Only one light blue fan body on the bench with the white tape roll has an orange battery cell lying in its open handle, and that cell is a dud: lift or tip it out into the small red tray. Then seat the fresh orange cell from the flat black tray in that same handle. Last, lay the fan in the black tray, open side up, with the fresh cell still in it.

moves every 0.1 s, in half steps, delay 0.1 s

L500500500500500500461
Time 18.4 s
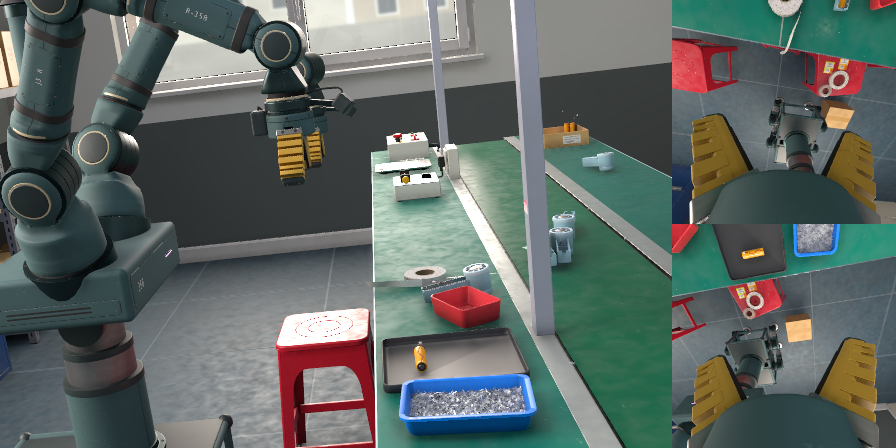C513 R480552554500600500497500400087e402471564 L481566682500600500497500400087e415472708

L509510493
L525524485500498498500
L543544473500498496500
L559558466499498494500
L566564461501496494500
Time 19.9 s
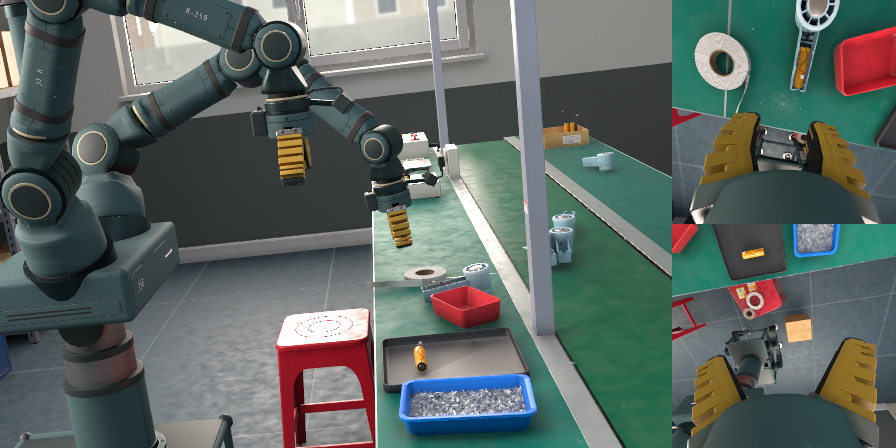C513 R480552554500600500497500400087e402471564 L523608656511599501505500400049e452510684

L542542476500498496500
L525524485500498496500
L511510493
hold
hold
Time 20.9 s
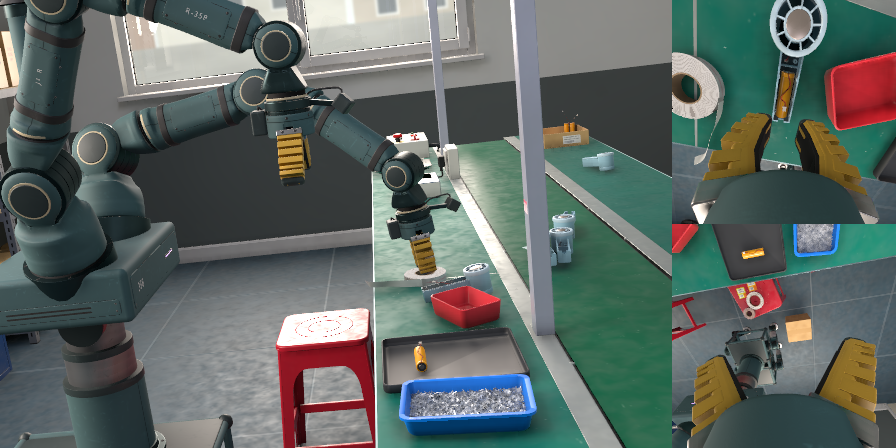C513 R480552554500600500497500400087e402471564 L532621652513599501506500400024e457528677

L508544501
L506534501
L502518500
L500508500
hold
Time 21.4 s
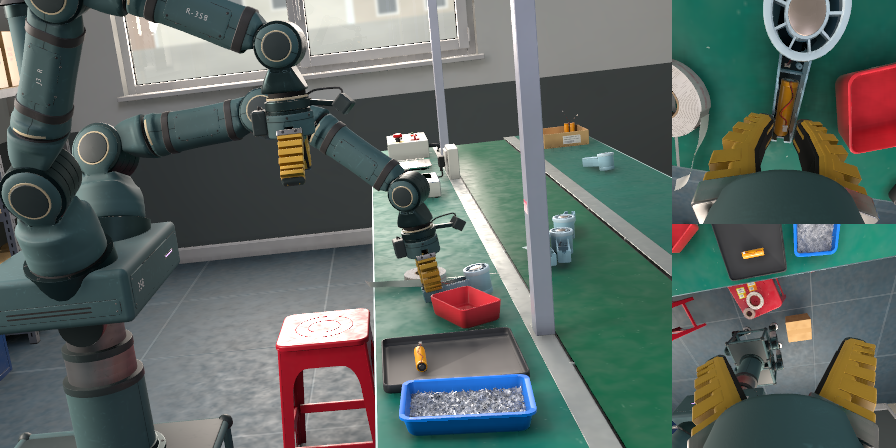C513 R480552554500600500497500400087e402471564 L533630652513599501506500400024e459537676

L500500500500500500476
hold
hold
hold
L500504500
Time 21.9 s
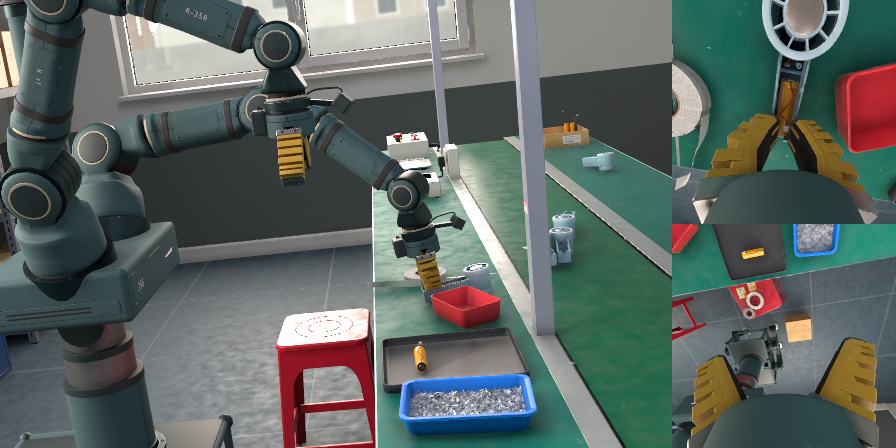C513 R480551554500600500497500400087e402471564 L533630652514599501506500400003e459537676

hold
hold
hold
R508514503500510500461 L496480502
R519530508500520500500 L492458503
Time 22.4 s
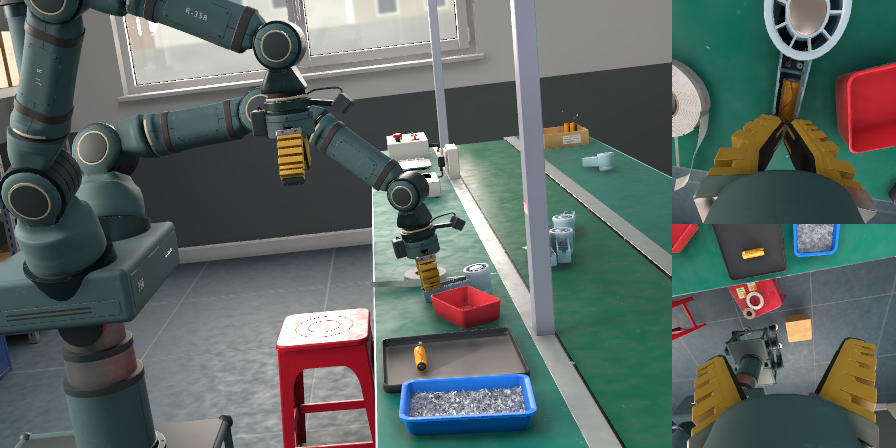C513 R480552554500600500497500400087e402471564 L533630652514599501506500400002e459537676

R528546513500530500500 L488440503
R532554515500536500500 L484436504
R532558515500536500500 L482430504
R532560515500538500500 L480426500500502500500
R534558515500538498500 L483430488500510498500
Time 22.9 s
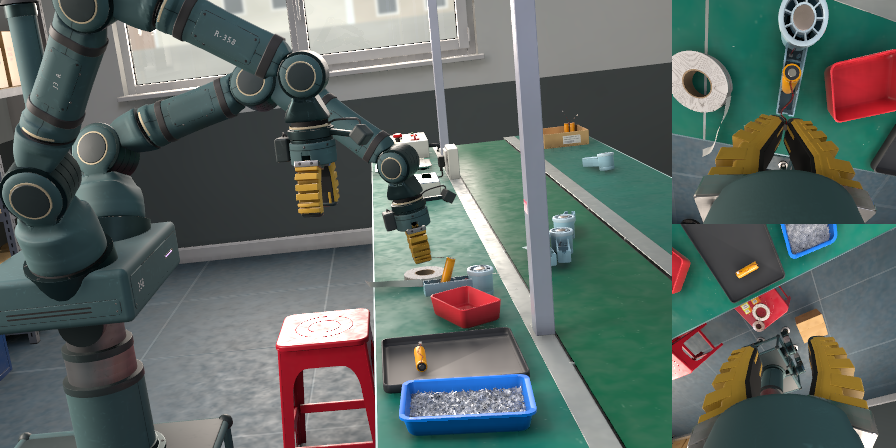C513 R488565558499600500468500405050e412476566 L529614653514599501506500400001e456522678

R534558515500538498500 L489446473499518494500
R534558515500538500500 L502476460499524492500
R534558517500538500500 L513500448497530490500
R536560516500540498500 L516512442497534488500
R534558515500538498500 L516512446499534488500
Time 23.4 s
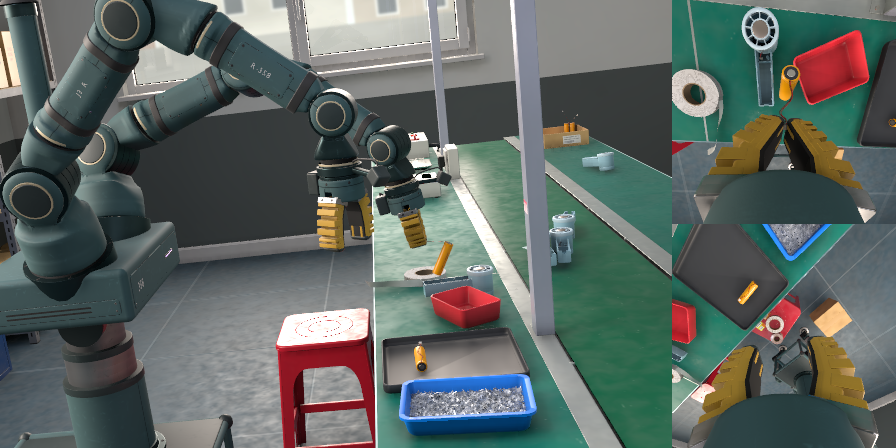C513 R497580562499600500437500423049e426485570 L529606643520598496485499401001e453514678

R532558515500538500500 L514510444497534488500
R534558515500538500500 L515512448497532488500
R536558516500538498500 L514510458497526490500
R534558517500538498500 L509506471499518492500
R532558515500538500500 L504502483500510496500
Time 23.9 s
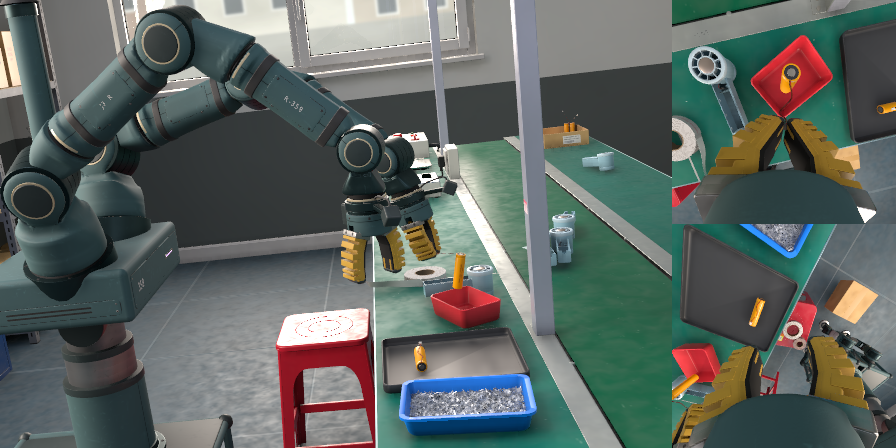C513 R506596566500600500414500449049e437496575 L533608631527596488459500409001e455520674

R532558515500540500500
R534560515500540500500
R534558517500538498500
R534558515500538498500
R532556515500536498500
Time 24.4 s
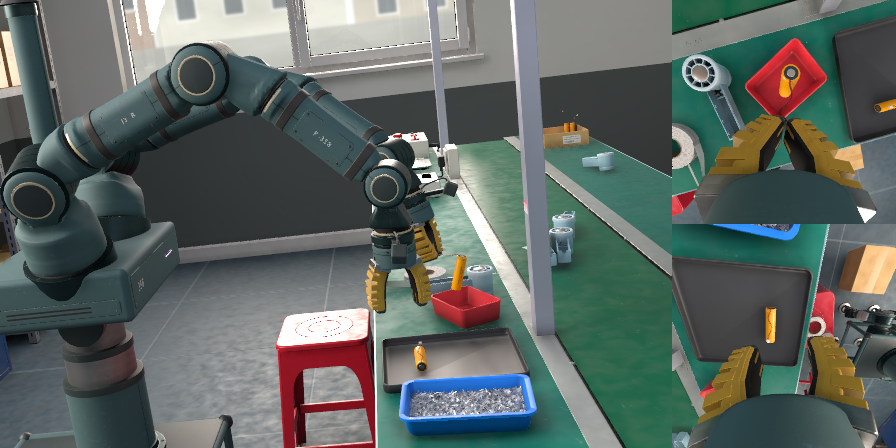C513 R515611570500600500402500483049e448510581 L533608629527595487457500410001e455521673

R525546511500530500500
R519532506500520500500
R510516503500510500500
hold
hold
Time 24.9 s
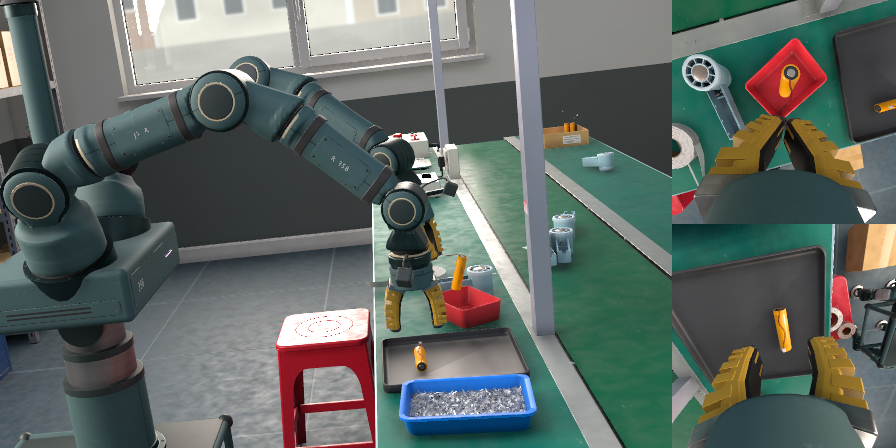C513 R520620572499600500400499503049e453522585 L533608629527595487457500410001e455521673

R498500500500500498500
hold
hold
R501512488500500500485 L502520500
R501526474 L504542500
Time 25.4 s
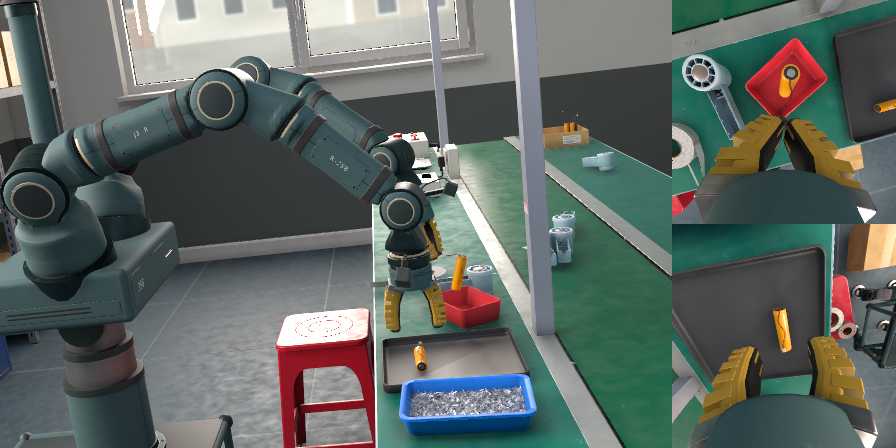C513 R520620572500600500400500503049e453521585 L533609629527595487457500410001e455521673

R500540462 L506562497e512548497
R500544464 L512562495
R499542470500502500500 L521552490
R500540480 L533538485
R501536492 L532530483
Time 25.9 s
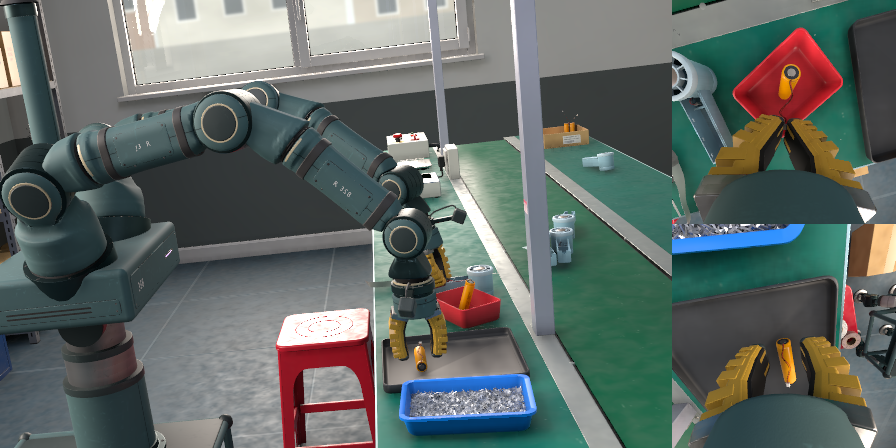C513 R520630563500600500400500503036e454530580 L537622628527595487457500410001e458534671

R500530498 L525528487
R500516500 L514516495
L506506497500500498500
L502500500
R500500500500500500464 L500500500500500500510
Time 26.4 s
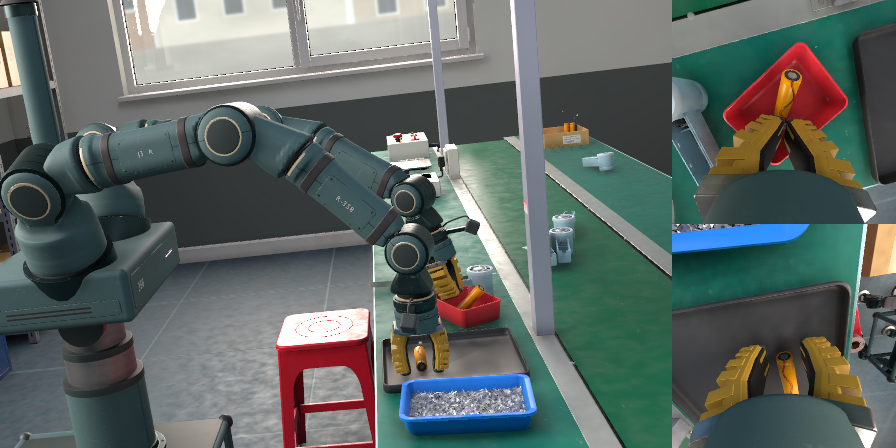C513 R520636563500600500400500504036e455535579 L541627626528595487457500410001e458547667

L500500500500500500507
hold
hold
hold
hold
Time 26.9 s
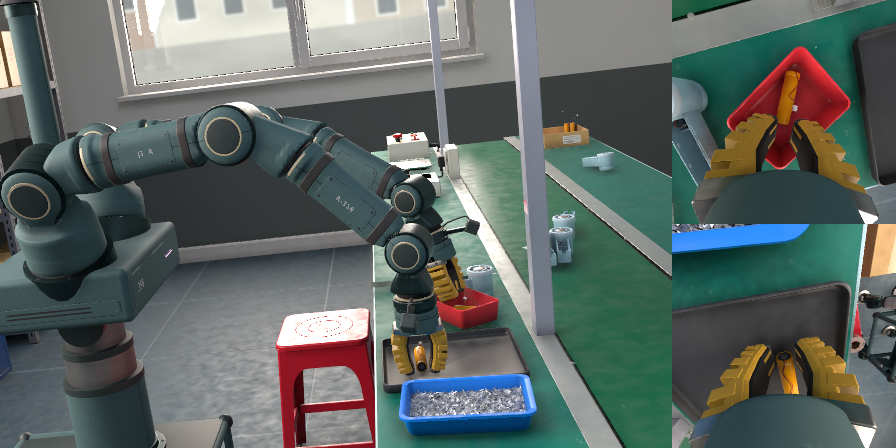C513 R520636563500600500400500504017e455535579 L541627626528595487457500410015e458547667

hold
L500500500
hold
hold
R500478500 L500472500
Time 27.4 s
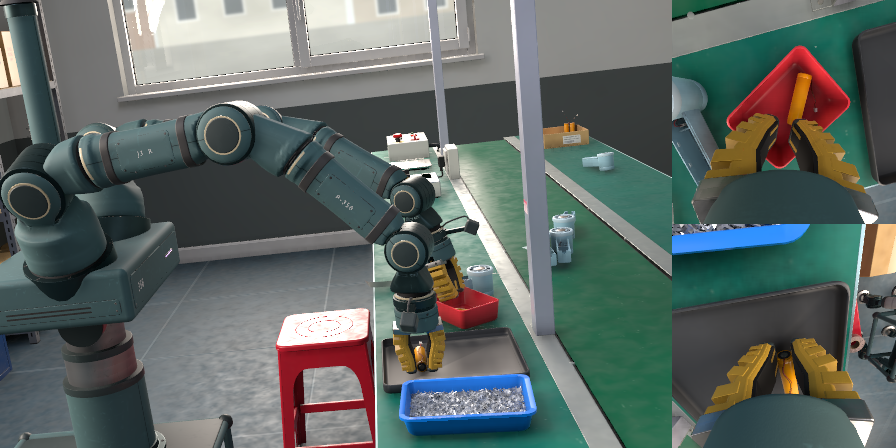C513 R520635563500600500400500504013e455535579 L541627626528595487457500410015e458546667

R500446502498498500500 L498442504500500500540
R503414512498492498500 L493420527500498502540
R503406526498486496500 L480422554500494504540
R511428543495476494500 L475442583501492506540
R516456557491468493500 L468462600501492508529
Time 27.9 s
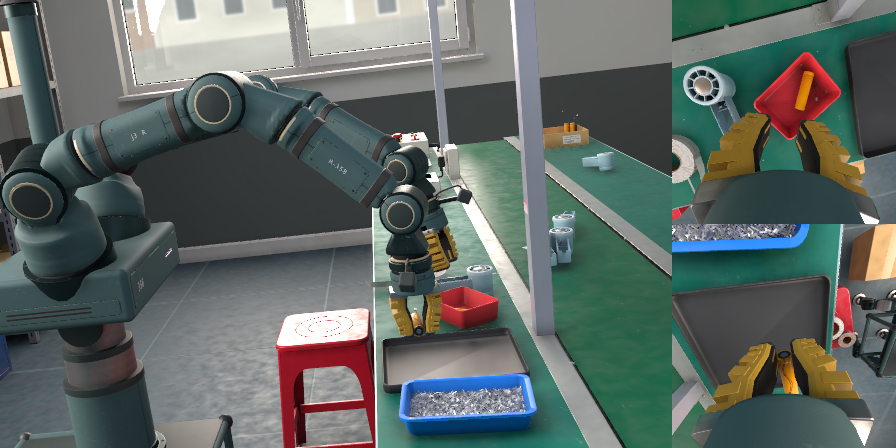C513 R521618566503600499400503496012e452522581 L538611633527595488459500409043e458531672

R517482565491464493500 L465476608503490510500
R517492565491464493500 L465476606503490508500
R517498565491462491500 L463474608501490508500
R517498565493462491500 L463476606501490508500
R515498565493462491500 L465476608503490510500
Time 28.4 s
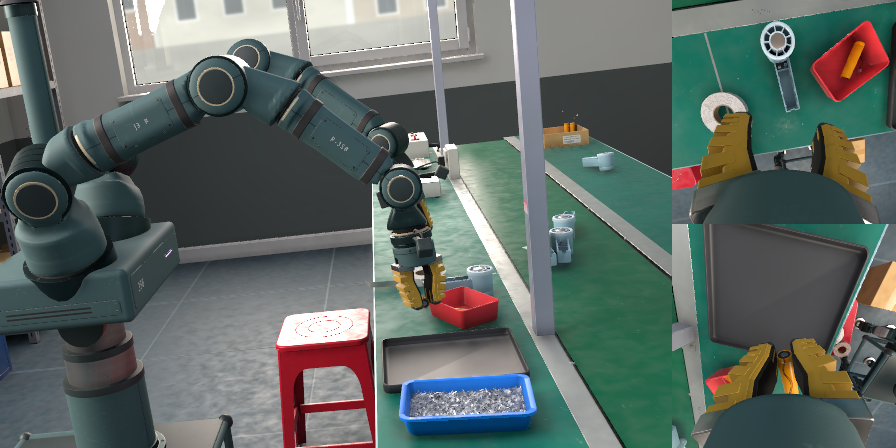C513 R525614583511599493407508463012e452516591 L529604661522597491467499406061e453513691

R517496563491464491500 L465476606503492510500e473466569
R517496563491464491500 L465476606501490508500
R517496565491462491500 L463476608501490508500
R515496563493462491500 L465476604503490508500
R515496565493464491500 L466476600503492508500
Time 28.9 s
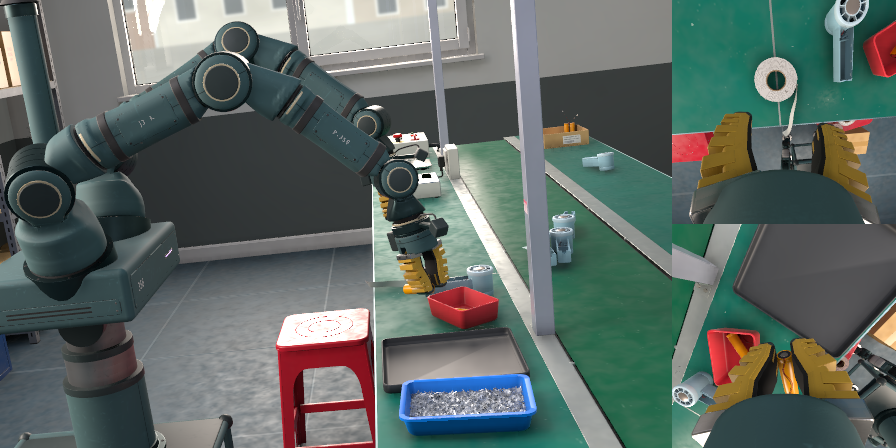C513 R529613599522597491426510434012e451515600 L520598689516599494476498403061e445503708

R517496567491464491500 L471480586501492506500
R517496567491462491500 L480486562500494504500
R517496563493462491500 L491494529
R516498561493464491500
R517498563491464493500 L500500500
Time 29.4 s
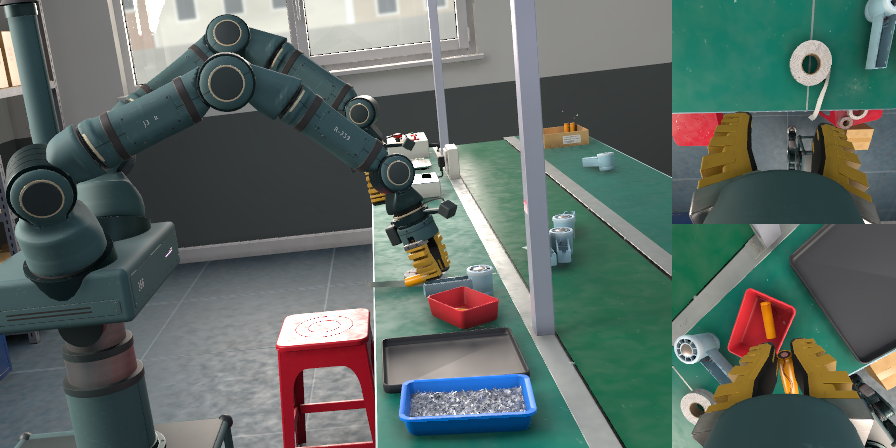C513 R534612616533594493453510412012e451516608 L515594705512599496481498402061e439498718

R517496565491464491500
R517496565493464491500
R515496565491462491500
R517496563491462491500
R515496563493464491500
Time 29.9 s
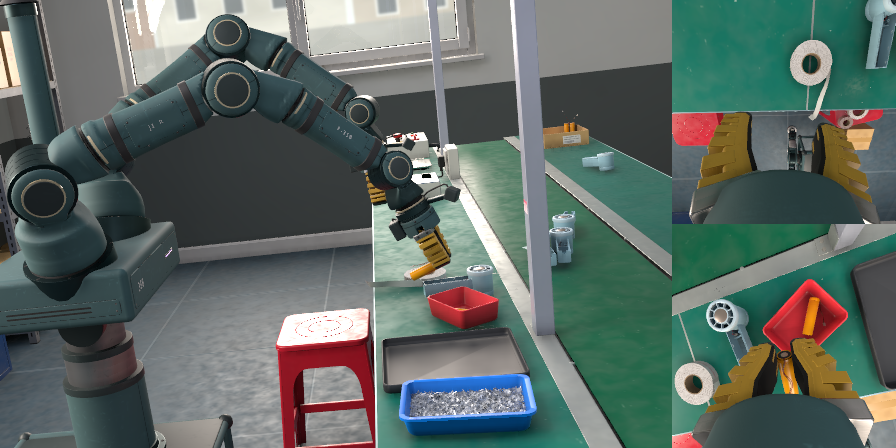C513 R538611633541591498486504401012e451519615 L515594705512599496481498402061e439498718

R513498551493472493500
R510498537495480494500
R504500518498488498500
hold
hold
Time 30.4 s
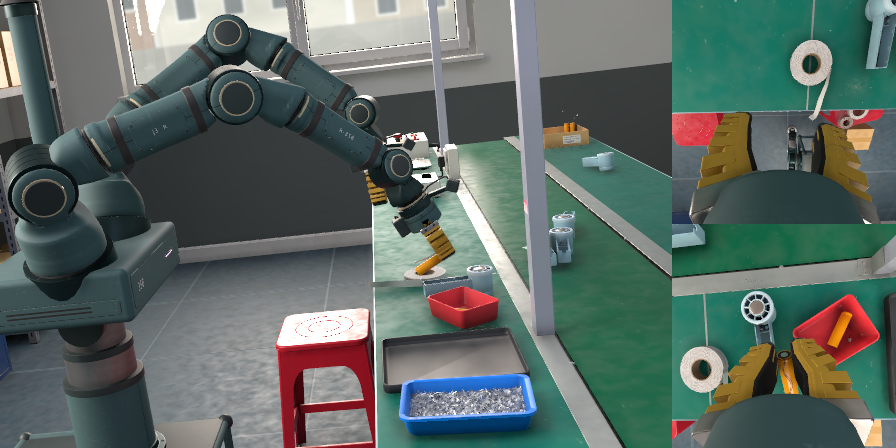C513 R541611643546589502506500400012e451522619 L515594705512599496481498402061e439498718

hold
R513502525502500496500
R525508548501500490500
R524520552499500490500
R516528539499500492500
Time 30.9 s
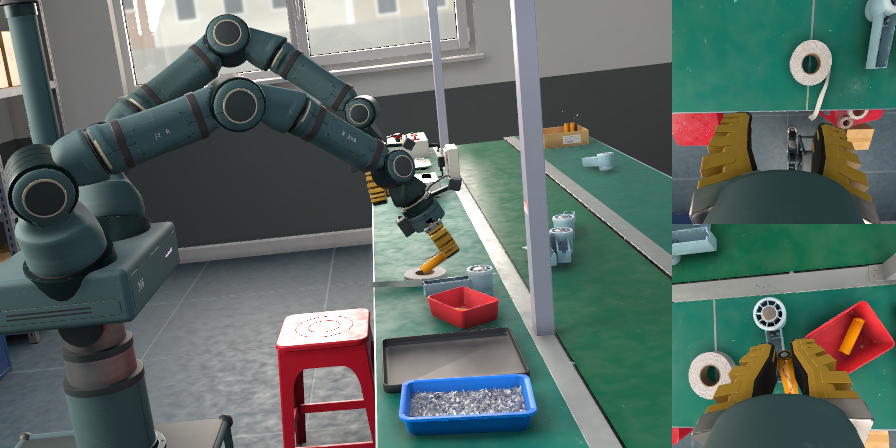C513 R544612649549587503506500400012e452526621 L515594705512599496481498402061e439498718

R506534519
R499538508
R496540500
R494538499
R492532497
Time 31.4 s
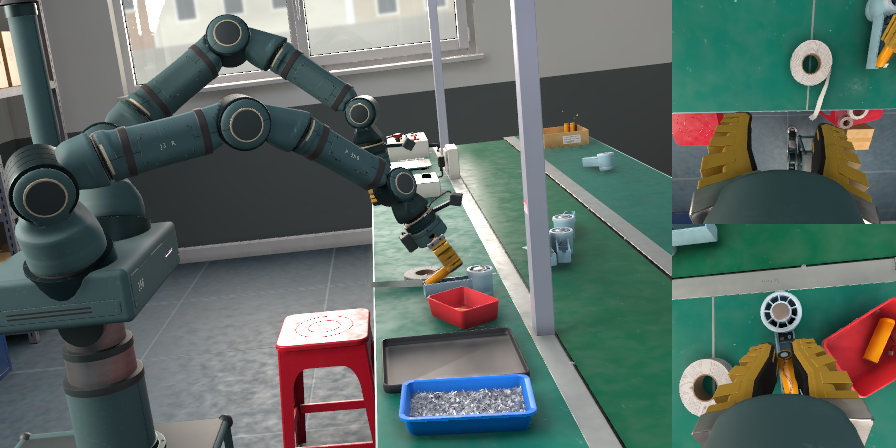C513 R545622653551586503506500400012e452535626 L515594705512599496481498402061e439498718

R490528499500500500532
R494518501
hold
hold
hold
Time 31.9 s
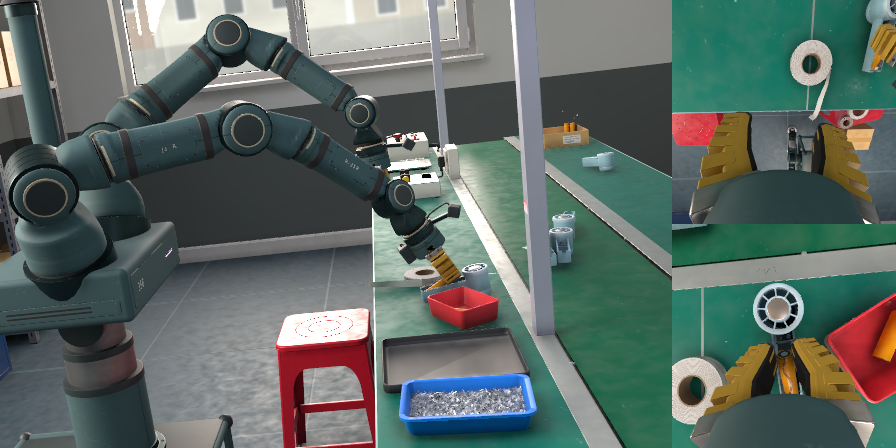C513 R543627653551586503506500400025e452538627 L515594705512599496481498402061e439498718

hold
hold
hold
R492514499501500508500
R484530498500502518500
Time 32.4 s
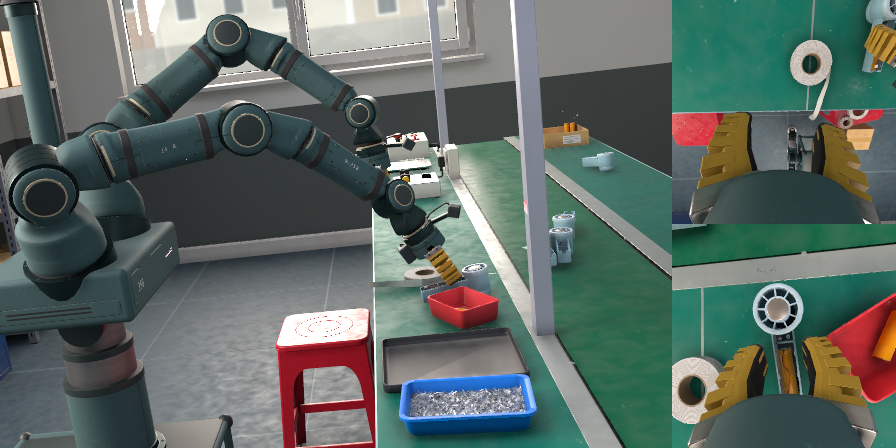C513 R543627653551586503506500400040e452538627 L515594705512599496481498402061e439498718

R482538498498502522500
R484532498498500520500
R490518499499500512500
hold
hold
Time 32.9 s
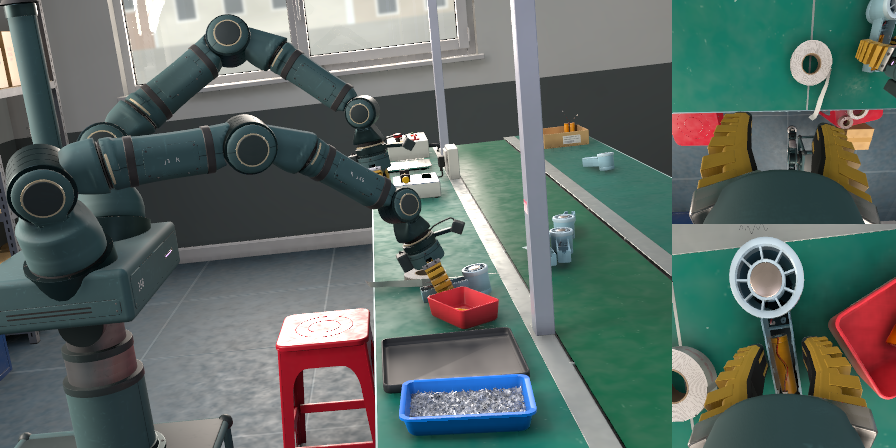C513 R540634653538593502505500400040e454545624 L515594705512599496481498402061e439498718

R500502500500500500469
hold
R500500500
hold
hold
hold
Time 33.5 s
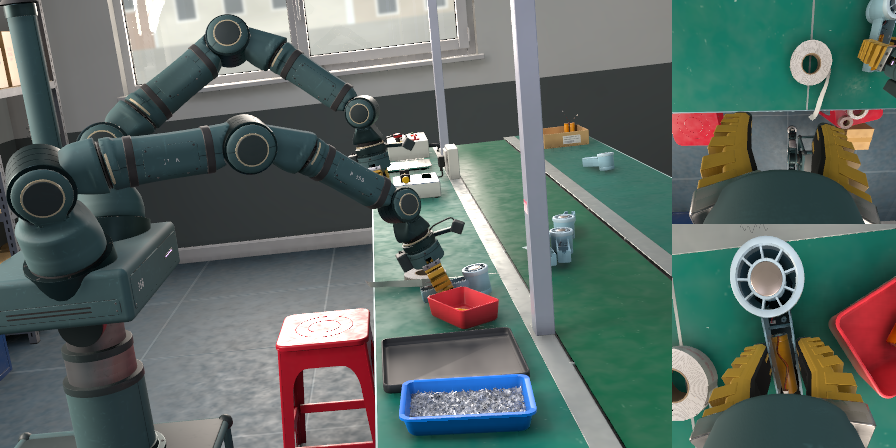C513 R539634653538593502505500400025e454545624 L515594705512599496481498402061e439498718

hold
hold
R502474500
R502446496
R498422478
R491424453
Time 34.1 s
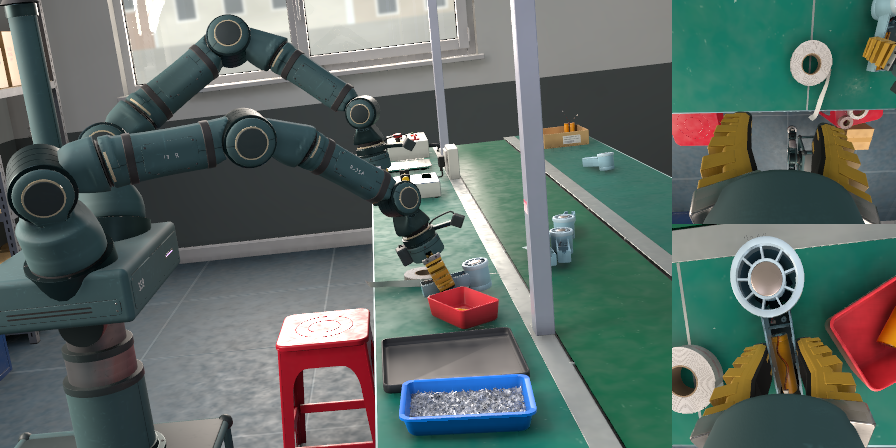C513 R540628652538593502505500400025e454541624 L515594705512599496481498402061e439498718

R488448421e502422439
R483482399e504444427
R482500387e500456428
R482500387
R480500389
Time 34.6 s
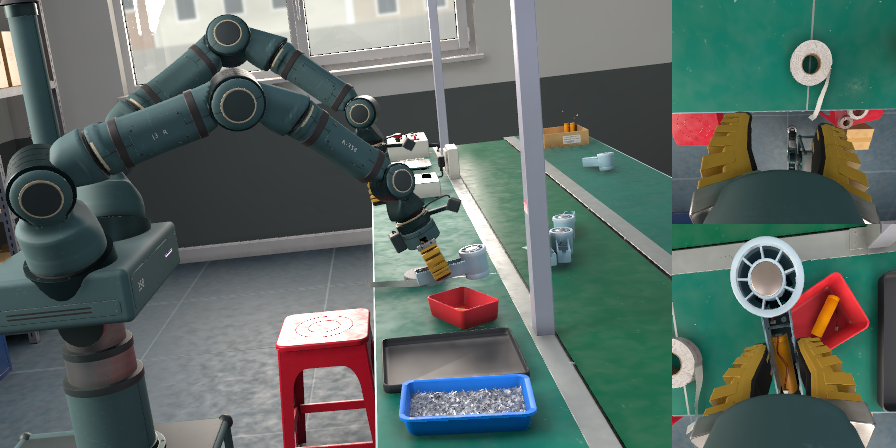C513 R536618632538593502505500400025e453523609 L515594705512599496481498402061e439499718

R482500387
R482502385
R482502389
R482500387
R482500387
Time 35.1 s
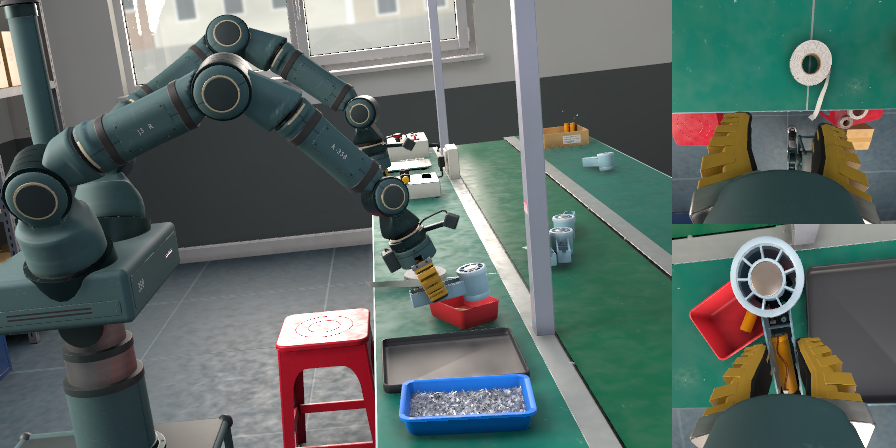C513 R531619603537593502505500400025e451516590 L515594705512599496481498402061e439499718

R482500389
R483500393
R485502411
R489500437
R495500468
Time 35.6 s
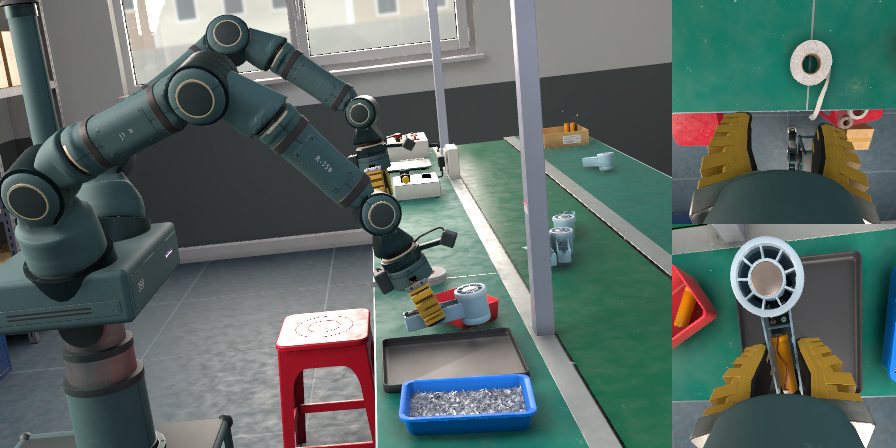C513 R527619575537593502505500400025e447515570 L515594705512599496481498402061e439499718

hold
hold
R500520500
R500542500
R500554500
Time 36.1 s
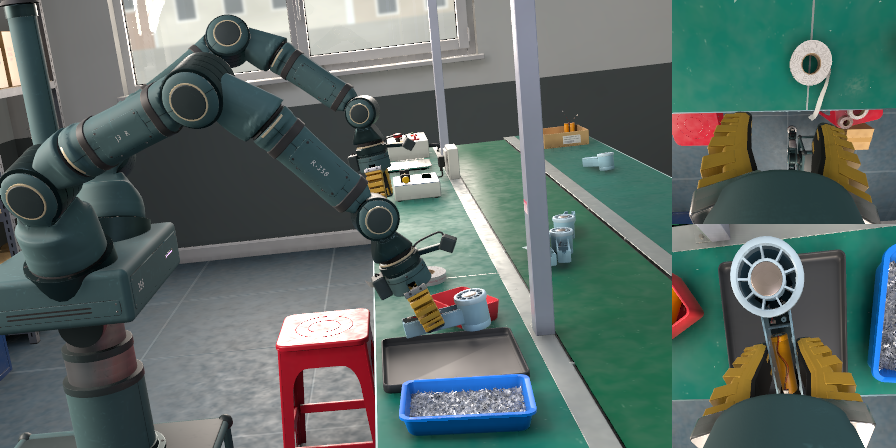C513 R526620571537593502505500400025e446517567 L515594705512599496481498402061e439499718

R500548500
R500540500
R500532500500500500526
R500518500
hold
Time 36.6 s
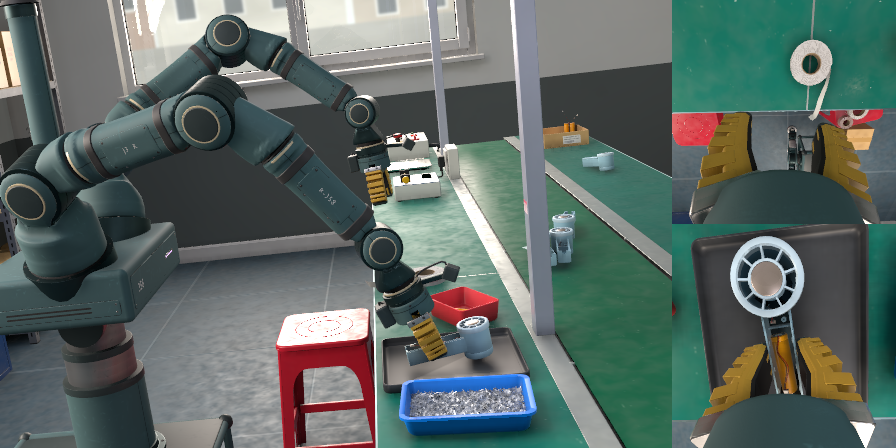C513 R526632571537593502505500400025e450525568 L515594705512599496481498402061e439499718

hold
hold
hold
hold
hold
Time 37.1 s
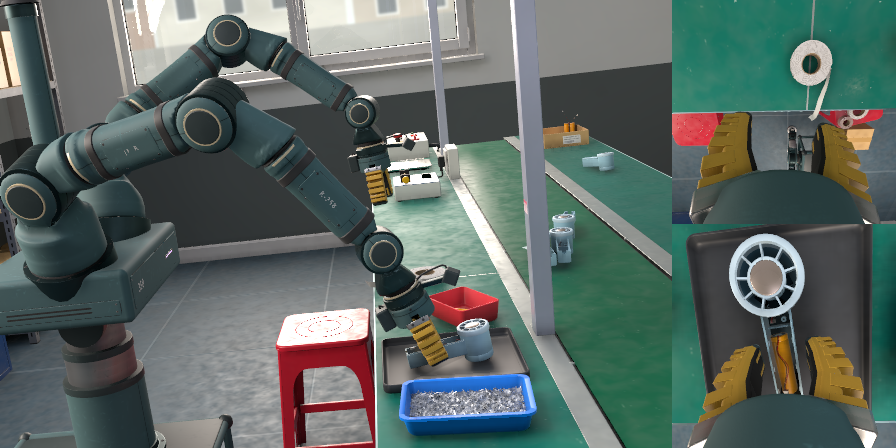C513 R526633571537593502505500400046e450526568 L515594705512599496481498402061e439499718

R496476500
R490452499500500500524
R478430498
R464420498
R451420497
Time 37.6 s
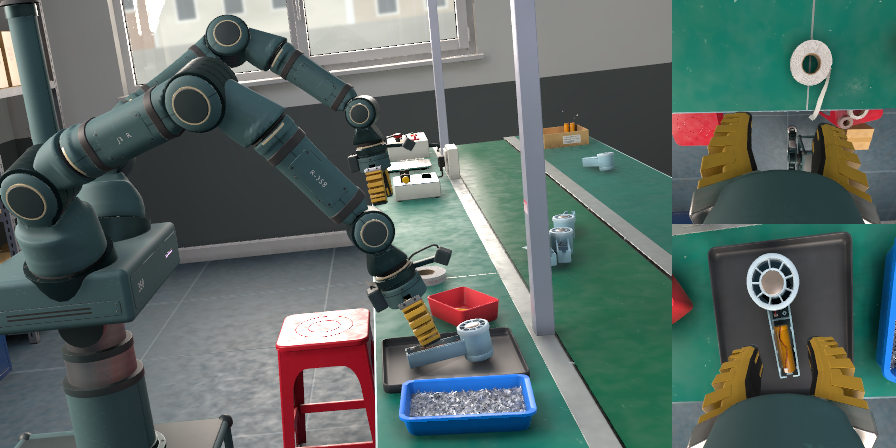C513 R523622571538593502505500400058e447517568 L515594705512599496481498402061e439499718

R445426496
R451444497
R466462498
R482482500
hold
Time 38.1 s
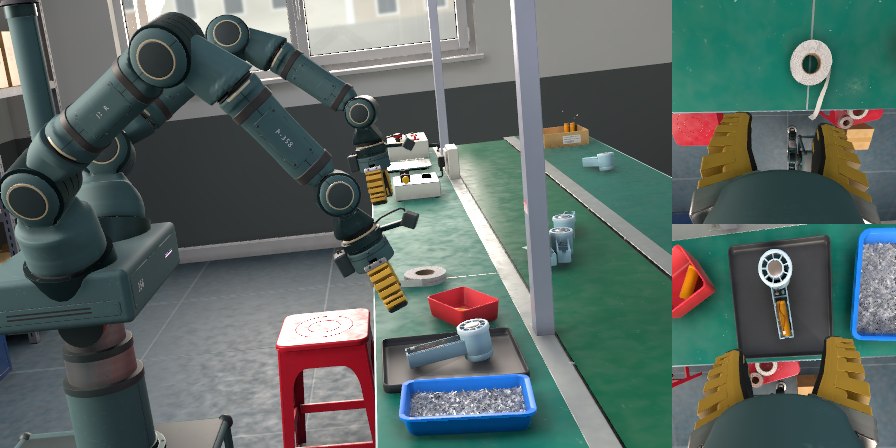C513 R511607570538593502505500400071e437499567 L515594705512599496481498402061e439499718

R498500500
hold
hold
hold
hold
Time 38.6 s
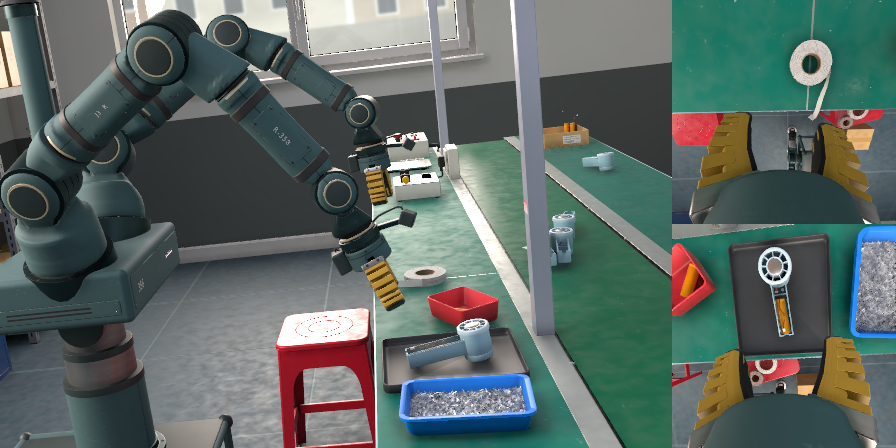C513 R511607570537593502505500400071e436498567 L515594705512599496481498402061e439499718

hold
hold
hold
hold
hold
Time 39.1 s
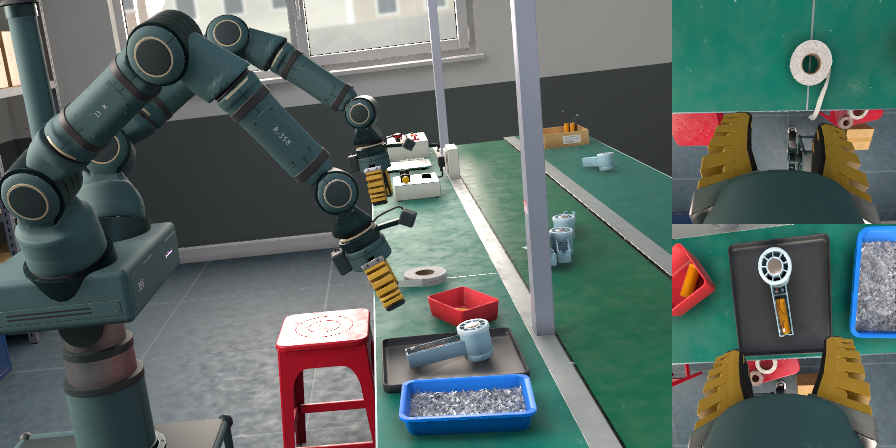C513 R511607570537593502505500400071e436498567 L515594705512599496481498402061e439499718

done
